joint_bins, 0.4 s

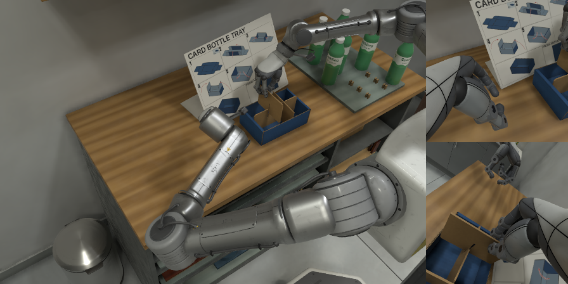R joints 76 49 -79 92 112 -45 -40, 665 -79 151, 0 5 -100, 7 100 5, 0, tips 17 42 134, 26 56 136, 7 57 135, -11 47 60. L joints 35 54 -49 123 34 -60 78, 609 146 141, -1 -42 -91, -100 3 0, 6, tips 17 -35 122, 18 -66 123, 7 -47 80, -11 -43 71. Torso joints 812. Base. Camera -117 688 1115, 54 -37 -75, -56 -83 1

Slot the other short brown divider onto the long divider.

119 120 121 119 126 137 118 0 127 128 128 128 128 128 128 128 128 128 128 128 128 128 128 128 128 128 128 15 128 128 128 128 128 128 128 128 128 128 128 128 128 128 128 128
